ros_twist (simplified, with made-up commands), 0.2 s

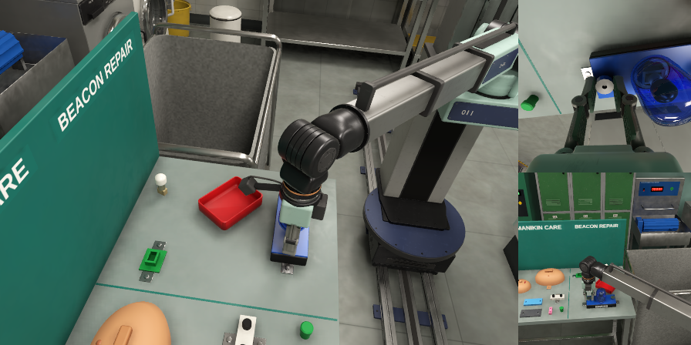R 760 -568 55, 0 0 -100, -99 10 0, 24. Camera 1228 -602 651, -73 -6 -68, -13 99 6

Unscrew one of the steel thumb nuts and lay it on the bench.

twist: {linear: {x: 0.000, y: 0.000, z: 0.000}, angular: {x: 0.00, y: 0.00, z: 1.60}}
gripper: {position: 0.017}
